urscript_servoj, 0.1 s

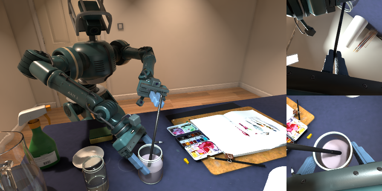R joints -68 133 38 75 108 -17 12, 668 -371 814, 69 13 -71, 17 -98 -1, 82. L joints 94 -16 -108 47 -6 -16 -46, 644 -275 966, 69 -72 -9, 66 67 -33, 7. Torso joints 249. Camera 884 -707 1207, -53 75 -40, 83 56 -4
servoj([-1.1788, 2.3149, 0.6697, 1.3150, 1.8764, -0.3043, 0.2068]) # right
rq_move(66) # right
servoj([1.6413, -0.2847, -1.8930, 0.8225, -0.1018, -0.2783, -0.8027]) # left
rq_move(239) # left
set_torso([0.249])

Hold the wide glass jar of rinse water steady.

rq_move(88) # right
servoj([1.6274, -0.2907, -1.8854, 0.8091, -0.1186, -0.2747, -0.8015]) # left
rq_move(255) # left
